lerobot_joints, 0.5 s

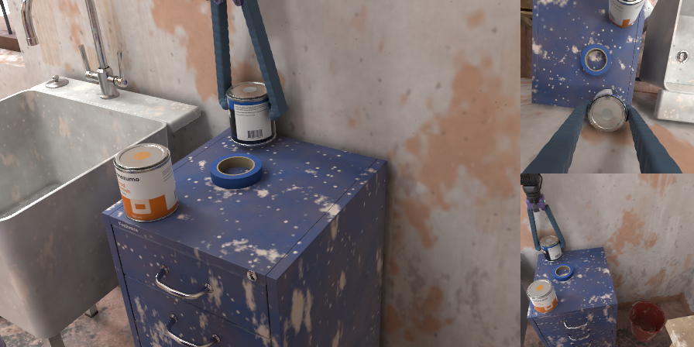R joints 50 46 89 1 37 -5, 575 -632 94, 10 -10 -99, 71 71 0, 111. Torso joints 211. Camera -664 -446 630, 86 -13 -50, -19 -98 -7
{"j1.pos": 49.6, "j2.pos": 45.7, "j3.pos": 89.4, "j4.pos": 1.1, "j5.pos": 36.8, "j6.pos": -5.2, "grip.pos": 58, "t1.pos": 210.5}

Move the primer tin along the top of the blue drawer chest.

{"j1.pos": 49.6, "j2.pos": 45.7, "j3.pos": 89.4, "j4.pos": 1.1, "j5.pos": 36.7, "j6.pos": -5.3, "grip.pos": 47, "t1.pos": 210.7}
